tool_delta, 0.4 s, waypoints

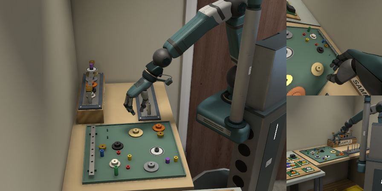R -24 743 1186, 0 100 1, -93 1 -36, 22, tips 14 28 125, 24 65 126, 6 65 126. Base. Camera 1641, 0 49 87, 100 0 0

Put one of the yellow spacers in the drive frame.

R649581520499501471501t500500500i500500500m500500500
